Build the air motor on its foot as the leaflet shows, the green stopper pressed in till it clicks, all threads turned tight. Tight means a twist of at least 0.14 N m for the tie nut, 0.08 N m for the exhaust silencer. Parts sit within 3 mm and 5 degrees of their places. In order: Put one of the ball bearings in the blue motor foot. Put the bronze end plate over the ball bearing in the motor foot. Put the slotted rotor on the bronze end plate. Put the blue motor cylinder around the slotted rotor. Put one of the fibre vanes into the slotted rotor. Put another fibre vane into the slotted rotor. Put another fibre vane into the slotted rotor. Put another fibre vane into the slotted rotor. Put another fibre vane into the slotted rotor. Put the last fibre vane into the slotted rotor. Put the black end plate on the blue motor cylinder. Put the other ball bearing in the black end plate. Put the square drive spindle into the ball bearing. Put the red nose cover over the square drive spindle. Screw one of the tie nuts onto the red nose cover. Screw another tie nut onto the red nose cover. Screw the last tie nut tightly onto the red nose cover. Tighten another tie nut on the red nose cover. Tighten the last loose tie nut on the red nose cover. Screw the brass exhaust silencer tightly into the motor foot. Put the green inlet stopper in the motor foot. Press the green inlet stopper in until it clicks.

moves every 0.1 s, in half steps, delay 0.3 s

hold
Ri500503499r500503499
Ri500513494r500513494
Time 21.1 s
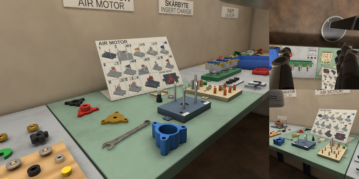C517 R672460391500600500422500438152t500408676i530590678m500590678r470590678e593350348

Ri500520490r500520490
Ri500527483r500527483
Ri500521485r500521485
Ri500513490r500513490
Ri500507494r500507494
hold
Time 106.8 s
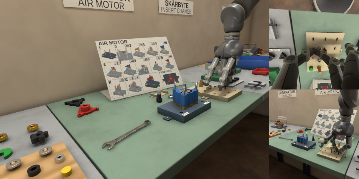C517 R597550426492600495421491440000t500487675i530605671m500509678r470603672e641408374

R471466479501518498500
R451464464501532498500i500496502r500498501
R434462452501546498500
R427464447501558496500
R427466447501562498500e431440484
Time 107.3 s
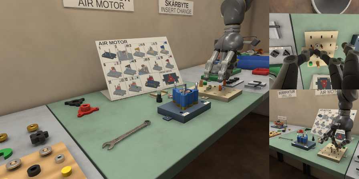C517 R595542424492600496417491445000t500487675i530597675m500509678r470596676e639400372

R429470448500564500500e433446481
R431472448500564500500e426450481
R431474450500564500500e421452477
R431476450501564503500e417454471
R429476448501564503500e414456466
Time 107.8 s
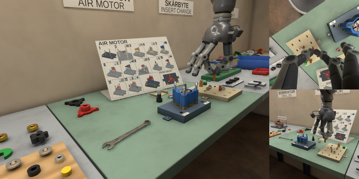C517 R576532410493600501400493495000t500487675i530595676m500509678r470594677e621384367

R424476444499566502500e413460463
R419478440499564504500e415466460
R424490444499554504500e421478466
R436504452499542502500e431494478
R461526472497524501500e447512500
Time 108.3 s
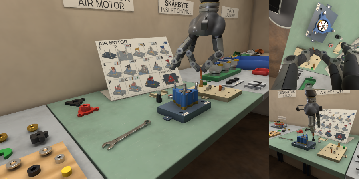C517 R556525396494600506416492554000t500487675i530595676m500509678r470594677e597371359

R486542491499510502500e462524517
R499532502e480518516
hold
hold
hold
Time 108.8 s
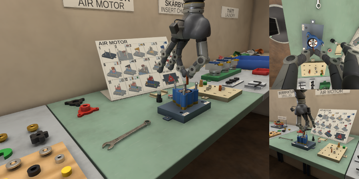C517 R542529386495600508438491578000t500487675i530595676m500509678r470594677e580371355

R500500500
hold
hold
hold
R500504500502498501500
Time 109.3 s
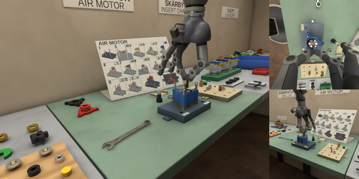C517 R542530386494600508439490578000t500487675i530595676m500509678r470594677e579371356

R500510500506498502500
R500510500
R500508500504500501500
R501510503
R502512501
R500510500
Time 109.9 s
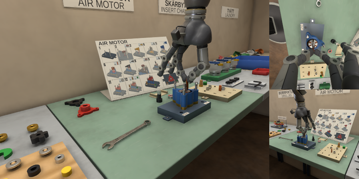C517 R542532386493599510438488577000t500487675i530595676m500509678r470594677e576372355

R500510500
R500510500
R500510500
hold
hold
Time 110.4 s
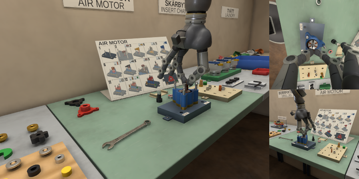C517 R542535386493599511438487577000t500487675i530595676m500509678r470594677e572373356

hold
Rt500507497m500488495
Rt500501500m500499500
Rt500499500m500501500
Rt500497500m500502500
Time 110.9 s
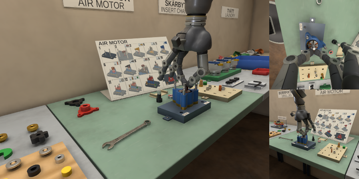C517 R542536386493599511438487577000t500487675i530595676m500509678r470594677e571374356

Rt500496499m500503499
Rt500495499i500507497m500506499r500507497
Rt500496500i500517491r500517491
Rt500498501i500517490r500519489
R500490500i500514490r500516489
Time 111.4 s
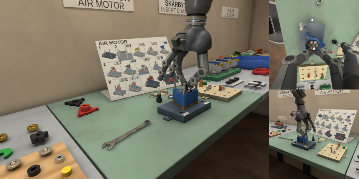C517 R542536386493599511438487577005t500484675i530595676m500512678r470595676e571374356

R502468501498504499500i500512491r500514490
R516454510498518499500i500511491r500510492
R543454530496538499500i500508493r500507495
R559468544494554498500
R566490548494562500500
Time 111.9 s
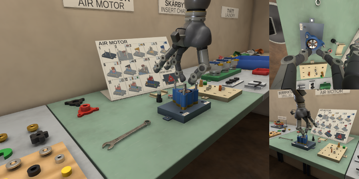C517 R543531387494599511440487579013t500481676i530618662m500517678r470620661e574372355

R566508546496564501500i500501499
R564516546496562499500r500501499
R561518545499562497500
R558522541501564498500r500502498
R558524541501564498500e502524524
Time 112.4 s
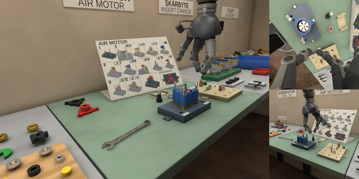C517 R560527398500600508490492599013t500481676i530624657m500517678r470623658e585370356

R559526542501562498500e503528527
R563530545503562497500e501532528
R563536545504560499500e503536533
R558538541504554501500e507538534
R548536534504540501500e508536530
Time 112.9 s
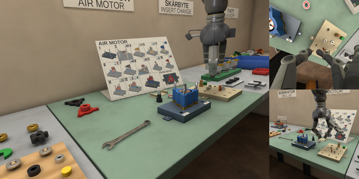C517 R576534410505600506549492587013t500481676i530624657m500517678r470623659e587376363

R531528521503524499500e505526521
R512514508503510499500e501512509
Re497502501
hold
hold
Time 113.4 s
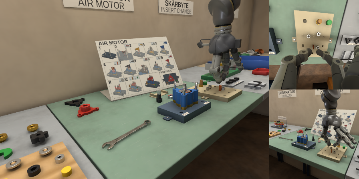C517 R589543419508600505578491562013t500481676i530624657m500517678r470623659e589386371

hold
R500514500
R502528501500502500500
R502534501
R499528502499502502500
R498514499
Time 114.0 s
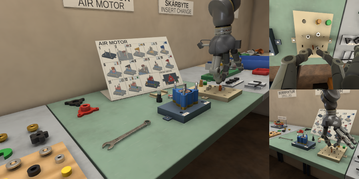C517 R589544419508600506578490562013t500481676i530624657m500517678r470623659e589387372

R500504500
hold
Rt500504500m500497500r500502498
Rt500505500m500496500
Rt500505500
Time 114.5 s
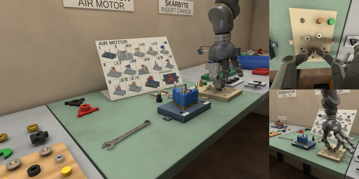C517 R589550419507600505579491561013t500481676i530624657m500517678r470623659e589391375

Rt500505500m500496500
Rt500505500m500496500
Rt500505500m500496501
Rt500503499i500499501m500496499r500502498
Rt500507496i500497503m500489494r500499501
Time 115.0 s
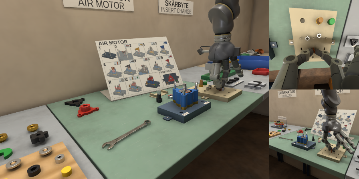C517 R589550419507600505579491561003t500486676i530624657m500513678r470622660e589391375

Rt500512493i500494505m500482490r500495504
R500500500i500492506m500482491r500492506
Rt500512495i500492506m500482492r500492506
Rt500512495i500492506r500492506
Ri500492505r500492505
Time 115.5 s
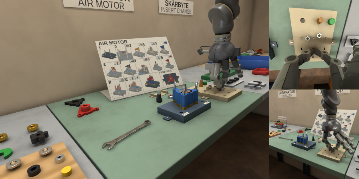C517 R589550419507600505579491561000t500489675i530621659m500510677r470620662e589391375

Ri500492505r500493504
Ri500492505r500496503
R500498500i500493504r500494503
R500486500i500493504r500496502
R500474500i500493504r500499500
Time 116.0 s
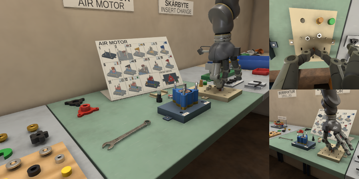C517 R589550419507600505579491561000t500489675i530609668m500510677r470606671e589391375

R498468499500498500500i500494503r500497501
R493466495500494500500i500494503
R474460483499480502500r500495502
R455454465497464501500r500495502
R439450455497450501500
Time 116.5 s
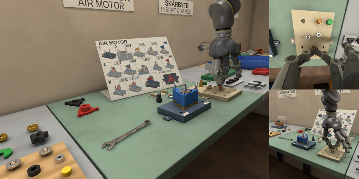C517 R588545419507600506579491561000t500489675i530598674m500510677r470602673e589388372

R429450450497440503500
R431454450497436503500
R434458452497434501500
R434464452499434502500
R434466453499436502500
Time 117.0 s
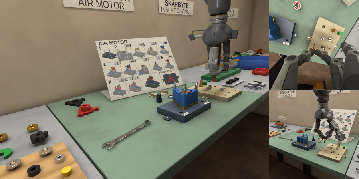C517 R575533410503600506551493586000t500489675i530594676m500510677r470595676e589376363

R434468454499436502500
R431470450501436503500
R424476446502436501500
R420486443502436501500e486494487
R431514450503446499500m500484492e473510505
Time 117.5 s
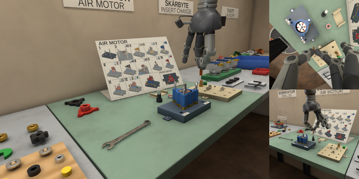C517 R557522397498600507490493599000t500489675i530594676m500511677r470595676e588367354

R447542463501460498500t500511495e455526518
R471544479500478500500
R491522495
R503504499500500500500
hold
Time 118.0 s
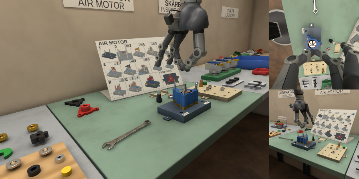C517 R538523383495600507441492580000t500491675i530594676m500508676r470595676e581368352

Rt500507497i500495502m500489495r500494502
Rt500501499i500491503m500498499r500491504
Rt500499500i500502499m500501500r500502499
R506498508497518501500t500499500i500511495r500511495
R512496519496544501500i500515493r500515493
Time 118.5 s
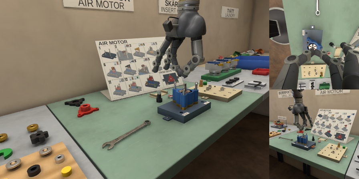C517 R537526382495600507438492578000t500491675i530593677m500508676r470593677e578369353

R517498523496560501500t500499500i500512494r500513494
R515504522497564503500t500497500i500514492m500501500r500515491
R514508522497564503500t500496501i500516490m500503501r500516489
R515510522495564502500t500495501i500515490m500504502r500515488
R514510520495564502500t500497501i500512491m500503501r500511491
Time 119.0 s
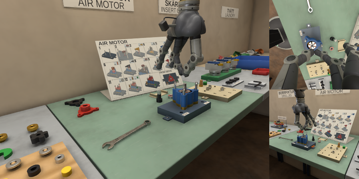C517 R539526385496600506463493592000t500489675i530603672m500510677r470604672e579369353

R513510517497564501500t500498500
R511510517497564501500i500503497
R510510518497564501500t500499500
R513512517497564501500e489510507
R512512515497564501500t500499500i500503497m500501500e489510507
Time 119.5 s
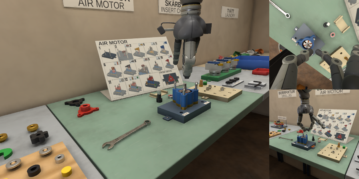C517 R543528391497600504524497597006t500484676i530623658m500514678r470623658e576371355

R510512514497564501500i500504496e483510505
R509510516498564499500t500499500m500501500e482510502
R511512517498564499500t500499500m500501500e482512502
R512512515497564501500t500499500m500501500
R510512514498564499500t500499500m500501500
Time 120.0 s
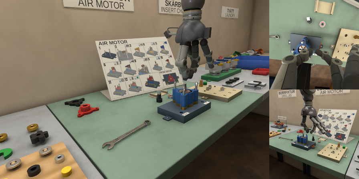C517 R546532395497600502576500564008t500483676i530622660m500515678r470624657e572374356

R510514514498564499500t500498500m500501500
R509516516498564499500t500499500m500501500
R511516517498564499500t500499500m500502500
R512516515498564499500t500499500m500501500
R510518514500564500500
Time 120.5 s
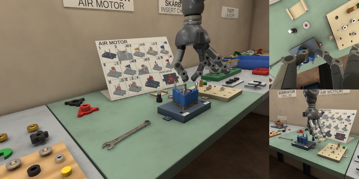C517 R549535400499600501600501507011t500482676i530622660m500516678r470624657e567378357

R510520514501564498500
R510522514501564498500e480522508
R508526513500562500500e483524511
R507530511500560500500e479528512
R502522505500542500500
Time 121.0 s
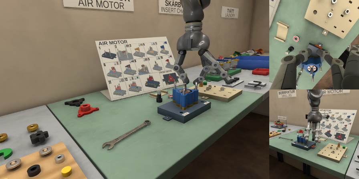C517 R552540404500600500585500447013t500480676i530622660m500517678r470624657e561383359

hold
R502500501502502501500
hold
R500500500500500500500
hold
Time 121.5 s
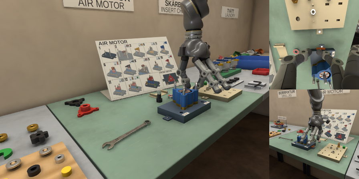C517 R553546406500600500554500416013t500480676i530622660m500517678r470624657e557389361

hold
R501500498t500494503m500506502
Rt500474507m500526506
Rt500451506m500552505
Rt500441499m500561498
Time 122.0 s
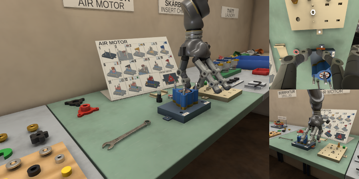C517 R553546406500600500554500416013t500480676i530622660m500517678r470624657e557389361

Rt500450493i500503497m500547493
Rt500470493
Rt500485495
hold
Rt500498499m500499500
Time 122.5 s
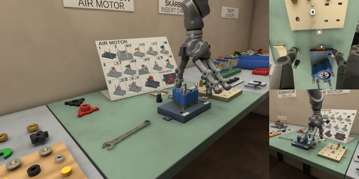C517 R553546406500600500554500416135t500423681i530622660m500581681r470624657e557389361

R501502498497500501500m500497501
R503504499494500504500t500504502i500502498m500491503r500497503
R505506498492500506500t500504500i500504496m500496500r500501500
R506506496491498507500t500505499i500504496m500496499
R504504495491498507500t500509498m500493498
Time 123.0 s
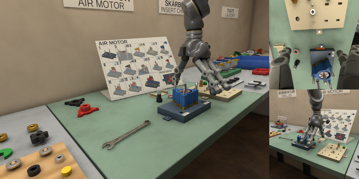C517 R553546406499600499554500416152t500409676i530621660m500589678r470624657e557389361

R503504497491500507500t500506499m500498499
R503504497491500507500t500503501i500503497m500494501r500498502
R506504496491500507500t500501500i500505496m500496500r500499500
R506504496492500506500t500509500m500489500
R504504495492498506500t500510499m500491499r500501499
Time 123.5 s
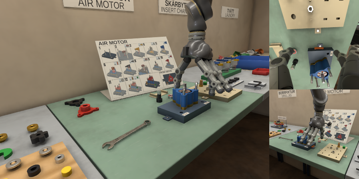C517 R554547405493599491555496416136t500419676i530620661m500579678r470625657e564390366

R504506495491498507500t500509499m500490499
R506506496491500507500t500507499m500490499
R505504498491500507500t500506500m500489500
R503504497491500507500t500507500m500493500
R504506495492500506500t500508500m500494500
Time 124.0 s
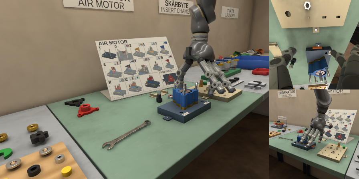C517 R555549403487598483556493417115t500428676i530623659m500566678r470621660e570393371

R506506496494498506500t500509500m500493500
R504504495493498508500t500509500
R504504495491500507500t500509500m500493500
R505506498491500507500t500509500m500489492
R503508497491500507500t500508500m500494496
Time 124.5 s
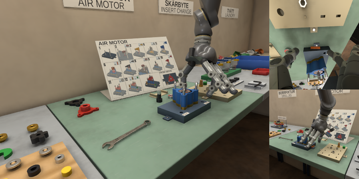C517 R557550402482595475557490418093t500438676i530623659m500554678r470622659e575396374

R503506497491500507500t500510494m500494493
R503506497492498506500t500511488m500495492
R503514497494498506500t500512484
R502520494496500505500t500508488m500496492
R503516497497500503500t500502496m500496494
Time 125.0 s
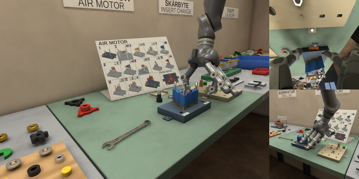C517 R557552401475591468558487420068t500451675i530623659m500542672r470622659e581401378

R503508499t500499500
Rt500499500
Rt500501498
Rt500502498
Rt500500503i500501499m500496499r500501499
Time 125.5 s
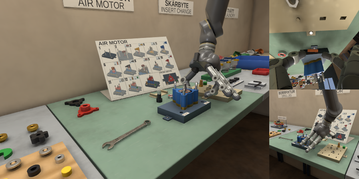C517 R558555400472589464559486421048t500462660i530623659m500534660r470623659e583405381

Rt500500501i500502498m500500501r500502498
R498502499m500501500r500503497
R499506497t500501498i500503497
R497510497
R497512497r500504496
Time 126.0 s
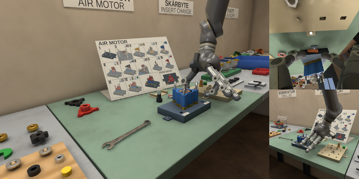C517 R558555400472589464559486421045t500463660i530622659m500532660r470622660e583405381

R496510499
R496510499
R496510499
R499510497
R499510497
